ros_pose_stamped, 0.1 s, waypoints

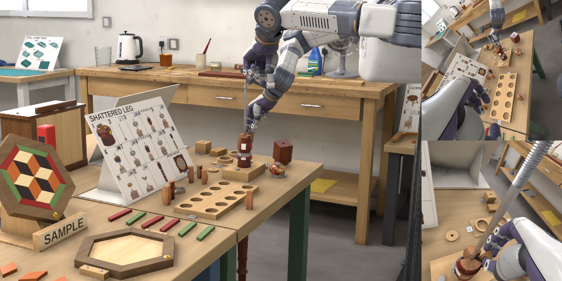R 474 -203 147, 22 13 -97, 44 -90 -2, 7, tips 14 35 124, 23 58 125, 6 56 125, -10 43 56, -22 42 51. L 401 332 368, 0 0 -100, -31 95 0, 23, tips 16 -21 107, 17 -73 108, 6 -44 74, -10 -40 66, -21 -39 59. Base. Camera 331 1825 587, 14 -96 -23, -99 -14 0
right_pose: {position: {x: 0.4738, y: -0.2032, z: 0.1468}, orientation: {x: -0.966, y: -0.222, z: -0.125, w: 0.040}}
right_gripper: {position: 0.0075}
right_thumb: {thumb_x: 0.0143, thumb_y: 0.0348, thumb_z: 0.1239}
right_index: {index_x: 0.0231, index_y: 0.0584, index_z: 0.1247}
right_middle: {middle_x: 0.0059, middle_y: 0.0561, middle_z: 0.1254}
right_ring: {ring_x: -0.0101, ring_y: 0.0429, ring_z: 0.0559}
right_little: {little_x: -0.0220, little_y: 0.0417, little_z: 0.0505}
left_pose: {position: {x: 0.4005, y: 0.3318, z: 0.3685}, orientation: {x: -0.158, y: 0.987, z: -0.001, w: 0.000}}
left_gripper: {position: 0.0227}
left_thumb: {thumb_x: 0.0162, thumb_y: -0.0208, thumb_z: 0.1067}
left_index: {index_x: 0.0168, index_y: -0.0734, index_z: 0.1075}
left_middle: {middle_x: 0.0060, middle_y: -0.0437, middle_z: 0.0744}
left_ring: {ring_x: -0.0100, ring_y: -0.0403, ring_z: 0.0658}
left_little: {little_x: -0.0212, little_y: -0.0390, little_z: 0.0593}
base: {forward: 0.0000, left: 0.0000, turn_left: 0.000}

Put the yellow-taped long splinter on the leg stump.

right_pose: {position: {x: 0.4772, y: -0.1987, z: 0.1468}, orientation: {x: -0.968, y: -0.228, z: -0.102, w: 0.025}}
right_gripper: {position: 0.0000}
right_thumb: {thumb_x: 0.0141, thumb_y: 0.0417, thumb_z: 0.1220}
right_index: {index_x: 0.0222, index_y: 0.0542, index_z: 0.1233}
right_middle: {middle_x: 0.0055, middle_y: 0.0525, middle_z: 0.1236}
right_ring: {ring_x: -0.0102, ring_y: 0.0432, ring_z: 0.0558}
right_little: {little_x: -0.0216, little_y: 0.0417, little_z: 0.0504}
left_pose: {position: {x: 0.3999, y: 0.3324, z: 0.3685}, orientation: {x: -0.161, y: 0.987, z: -0.004, w: -0.002}}
left_gripper: {position: 0.0226}
left_thumb: {thumb_x: 0.0166, thumb_y: -0.0204, thumb_z: 0.1058}
left_index: {index_x: 0.0168, index_y: -0.0732, index_z: 0.1075}
left_middle: {middle_x: 0.0066, middle_y: -0.0439, middle_z: 0.0739}
left_ring: {ring_x: -0.0101, ring_y: -0.0402, ring_z: 0.0656}
left_little: {little_x: -0.0209, little_y: -0.0390, little_z: 0.0593}
base: {forward: -0.0002, left: -0.0006, turn_left: 0.000}
